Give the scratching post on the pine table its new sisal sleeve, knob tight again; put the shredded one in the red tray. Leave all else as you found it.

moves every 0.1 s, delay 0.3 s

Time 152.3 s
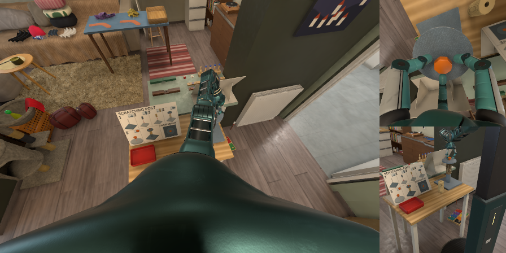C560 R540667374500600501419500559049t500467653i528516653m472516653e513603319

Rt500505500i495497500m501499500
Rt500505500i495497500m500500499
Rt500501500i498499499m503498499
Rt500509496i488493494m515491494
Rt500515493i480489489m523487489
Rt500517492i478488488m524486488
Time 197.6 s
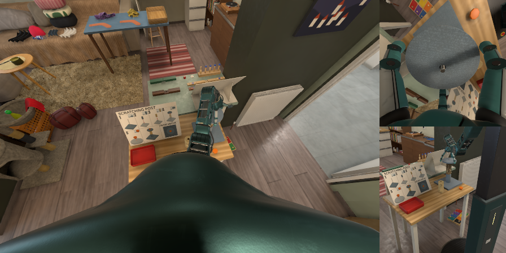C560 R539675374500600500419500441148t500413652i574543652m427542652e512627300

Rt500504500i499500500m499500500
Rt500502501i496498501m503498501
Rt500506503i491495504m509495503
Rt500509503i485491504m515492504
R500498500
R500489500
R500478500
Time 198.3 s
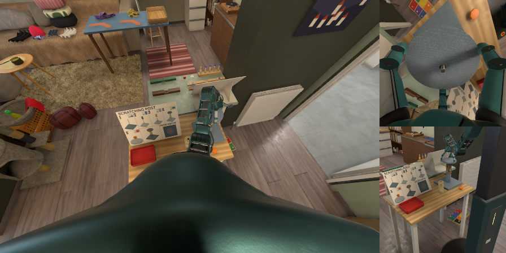C560 R539675374500600500419500441143t500419653i569540652m432539653e511627300

R500470500
R498469497
R492478488
R484490478
R477502468
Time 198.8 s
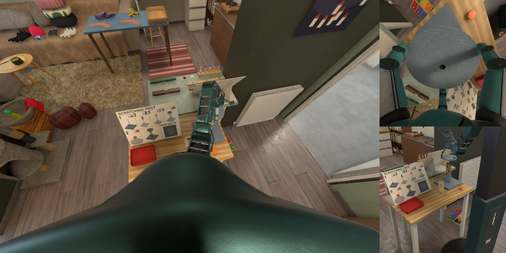C560 R539666374500600500419500441142t500420653i568540653m432539653e512626301

R473509461
R471514458500501500500
R471518458
R472522460
R472525461
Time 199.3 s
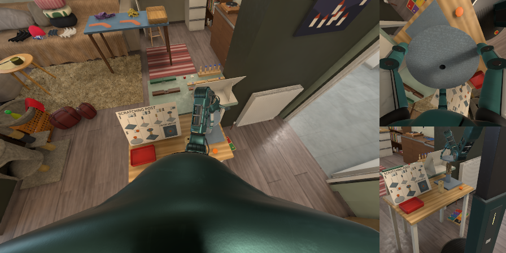C560 R529664359500600500419500441142t500420653i568540653m432539653e507634291

R473527462
R474529464
R474531465
R474532466
R474534469
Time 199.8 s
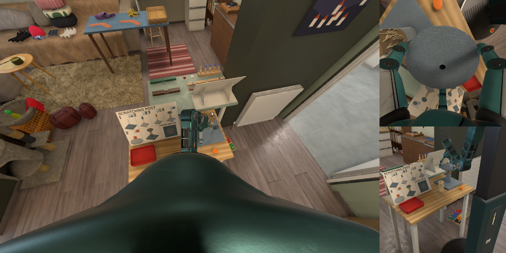C560 R514677338500600501419501442142t500420653i568540653m432539653e500644269

R474537471
R475539474
R475540477
R476542482
R476545487
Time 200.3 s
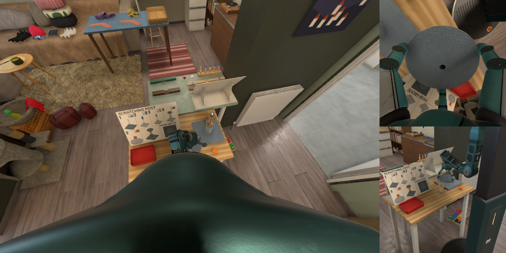C560 R499696321501600500419501442142t500420653i568540653m432539653e499647248

R478547493
R481547498
R488544500
R494538501
R498526501
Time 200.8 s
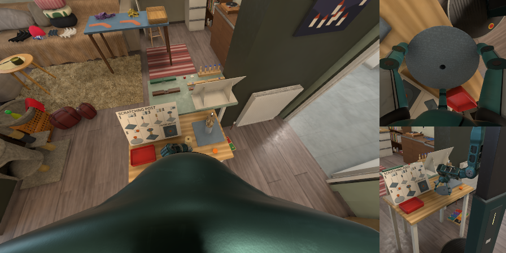C560 R487720314501600500419501442142t500420653i568540653m432539653e500647245

R499515500
R500506499
hold
hold
R500501500500499500500t500506502i490495503m510495503
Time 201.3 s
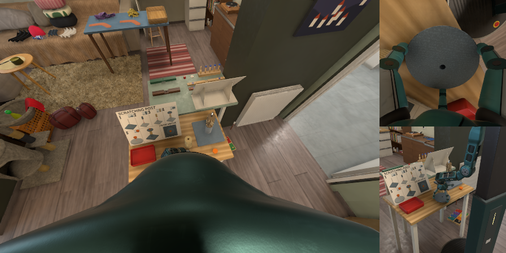C560 R484736314500600500419500441142t500419653i569540652m432539653e497647252

R500500500t500502501i497498501m503498501
R500494500t500499500i501500500m499500500
R500488500t500499500i501501500m499501500
R500485500t500498500i501501500m498501500
R501487499t500498500i502501500m498501500
